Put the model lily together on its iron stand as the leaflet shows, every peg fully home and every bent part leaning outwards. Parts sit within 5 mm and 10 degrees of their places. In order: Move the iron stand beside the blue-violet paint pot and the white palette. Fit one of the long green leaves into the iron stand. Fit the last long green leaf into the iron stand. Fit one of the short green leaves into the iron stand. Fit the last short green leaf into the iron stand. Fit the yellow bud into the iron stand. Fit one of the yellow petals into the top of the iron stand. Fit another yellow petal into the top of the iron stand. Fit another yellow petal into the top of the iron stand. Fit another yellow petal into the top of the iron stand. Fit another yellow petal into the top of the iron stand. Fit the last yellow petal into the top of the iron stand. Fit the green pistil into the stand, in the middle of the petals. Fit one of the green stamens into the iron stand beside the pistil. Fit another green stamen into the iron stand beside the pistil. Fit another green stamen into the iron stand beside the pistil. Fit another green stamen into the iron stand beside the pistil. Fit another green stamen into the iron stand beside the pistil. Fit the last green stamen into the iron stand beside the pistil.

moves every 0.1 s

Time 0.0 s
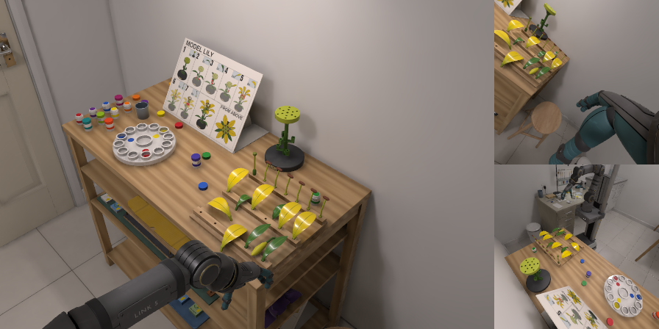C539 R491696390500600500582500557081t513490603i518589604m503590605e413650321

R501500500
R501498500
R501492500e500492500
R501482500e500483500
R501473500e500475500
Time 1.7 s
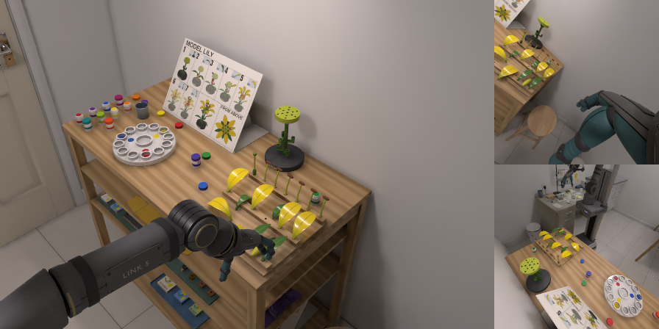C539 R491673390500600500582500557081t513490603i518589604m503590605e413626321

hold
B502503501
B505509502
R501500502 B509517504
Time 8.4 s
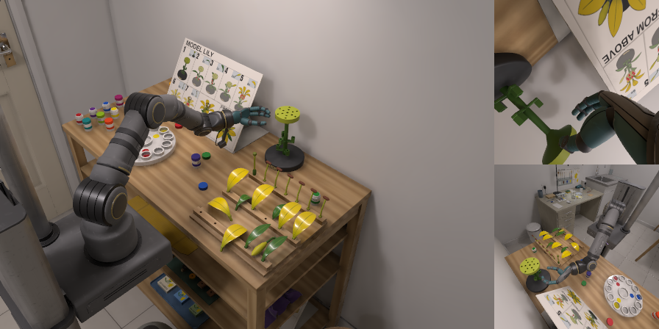C539 R509712571596500473527500596040t513513605i518566606m503566605e427660506

R534510486
R539505487
R539503488
R536501489
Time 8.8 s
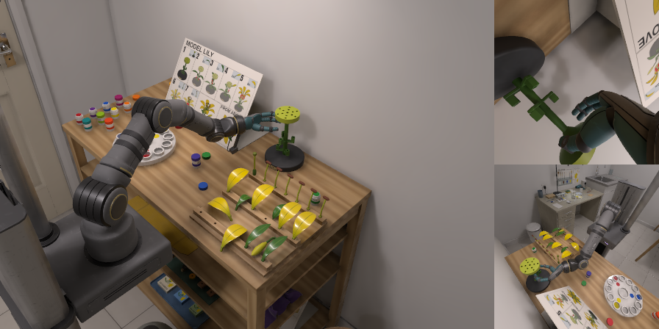C539 R520715568596500472528500596040t513513605i518566606m503566605e431663505

R532500490
R527500492
R523499493
hold
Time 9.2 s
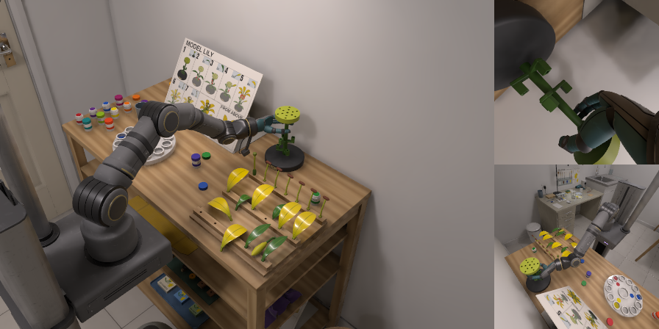C539 R529715565596500472528500596040t513513605i518566606m503566605e436666504

R509500497
hold
hold
hold
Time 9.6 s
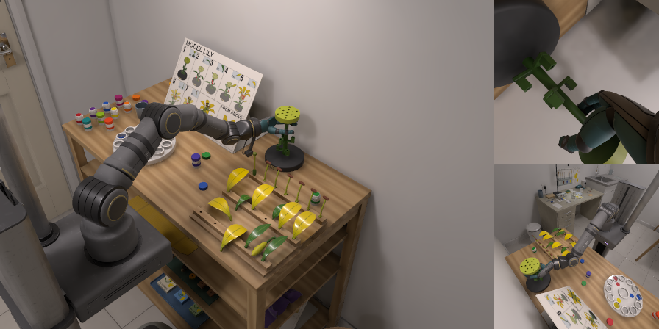C539 R531715564596500473527500596040t513513605i518566606m503566605e437667504

hold
Rt500513500i500488500m500488500
Rt501523498i501484498m500485497
Rt502527495i500482495m500483493
Rt503525493i499482494m501484492
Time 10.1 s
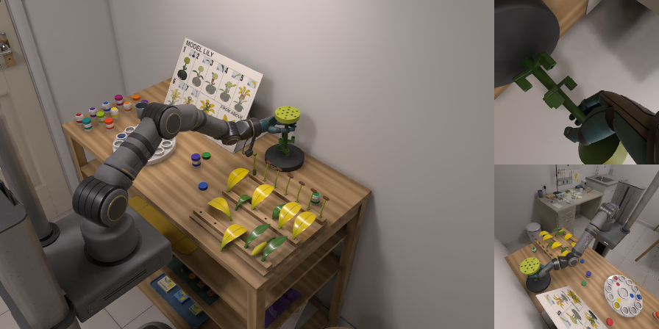C539 R531715564596500473527500596005t513533603i518550604m503551602e437667504

Ri499484492m501485490
R500499499i499485492m501486490
Ri498487492m501490491
Ri498487492m500490490
